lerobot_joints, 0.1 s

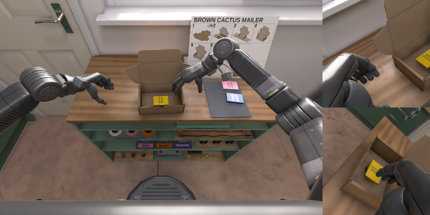R joints 58 32 -54 79 90 -79 -58, 498 -118 896, 0 0 -100, -5 100 0, 96, tips 15 -9 124, 21 102 125, 4 102 125, -13 102 122, -27 100 105. L joints 32 63 -37 121 58 -54 42, 442 213 942, 2 -34 -94, -98 19 -9, 56, tips 15 -12 124, 21 -82 125, 4 -83 125, -12 -83 122, -28 -84 109. Torso joints 321. Base. Head 0 55. Camera 74 1 1400, 55 0 -83, 0 -100 0
{"right_j1.pos": 57.8, "right_j2.pos": 31.8, "right_j3.pos": -54.0, "right_j4.pos": 78.9, "right_j5.pos": 89.9, "right_j6.pos": -78.7, "right_j7.pos": -58.0, "right_grip.pos": 100, "right_thumb_x.pos": 15.3, "right_thumb_y.pos": -8.5, "right_thumb_z.pos": 124.2, "right_index_x.pos": 21.1, "right_index_y.pos": 102.4, "right_index_z.pos": 125.2, "right_middle_x.pos": 3.6, "right_middle_y.pos": 102.3, "right_middle_z.pos": 125.3, "right_ring_x.pos": -12.6, "right_ring_y.pos": 102.3, "right_ring_z.pos": 121.8, "right_little_x.pos": -27.3, "right_little_y.pos": 100.2, "right_little_z.pos": 104.5, "left_j1.pos": 32.2, "left_j2.pos": 63.1, "left_j3.pos": -37.3, "left_j4.pos": 121.0, "left_j5.pos": 58.0, "left_j6.pos": -54.2, "left_j7.pos": 42.0, "left_grip.pos": 58, "left_thumb_x.pos": 15.1, "left_thumb_y.pos": -11.5, "left_thumb_z.pos": 124.5, "left_index_x.pos": 20.7, "left_index_y.pos": -82.2, "left_index_z.pos": 125.4, "left_middle_x.pos": 4.3, "left_middle_y.pos": -82.7, "left_middle_z.pos": 125.3, "left_ring_x.pos": -12.1, "left_ring_y.pos": -83.1, "left_ring_z.pos": 121.8, "left_little_x.pos": -27.6, "left_little_y.pos": -84.4, "left_little_z.pos": 109.0, "t1.pos": 321.2, "forward.pos": 0.0, "left.pos": 0.0, "turn_left.pos": 0.0, "pan.pos": 0.0, "tilt.pos": 55.0}

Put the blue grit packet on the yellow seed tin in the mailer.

{"right_j1.pos": 56.0, "right_j2.pos": 38.2, "right_j3.pos": -51.6, "right_j4.pos": 77.7, "right_j5.pos": 92.9, "right_j6.pos": -79.6, "right_j7.pos": -63.0, "right_grip.pos": 100, "right_thumb_x.pos": 15.3, "right_thumb_y.pos": -8.5, "right_thumb_z.pos": 124.3, "right_index_x.pos": 21.1, "right_index_y.pos": 102.3, "right_index_z.pos": 125.2, "right_middle_x.pos": 3.7, "right_middle_y.pos": 101.8, "right_middle_z.pos": 125.3, "right_ring_x.pos": -12.5, "right_ring_y.pos": 102.5, "right_ring_z.pos": 121.8, "right_little_x.pos": -27.8, "right_little_y.pos": 102.2, "right_little_z.pos": 103.4, "left_j1.pos": 32.2, "left_j2.pos": 63.1, "left_j3.pos": -37.3, "left_j4.pos": 121.0, "left_j5.pos": 58.0, "left_j6.pos": -54.2, "left_j7.pos": 42.0, "left_grip.pos": 59, "left_thumb_x.pos": 15.2, "left_thumb_y.pos": -10.9, "left_thumb_z.pos": 124.7, "left_index_x.pos": 20.7, "left_index_y.pos": -82.5, "left_index_z.pos": 125.4, "left_middle_x.pos": 4.3, "left_middle_y.pos": -82.6, "left_middle_z.pos": 125.3, "left_ring_x.pos": -12.1, "left_ring_y.pos": -83.1, "left_ring_z.pos": 121.8, "left_little_x.pos": -27.7, "left_little_y.pos": -84.4, "left_little_z.pos": 109.0, "t1.pos": 321.4, "forward.pos": 0.0, "left.pos": -0.1, "turn_left.pos": 0.0, "pan.pos": -0.1, "tilt.pos": 55.0}
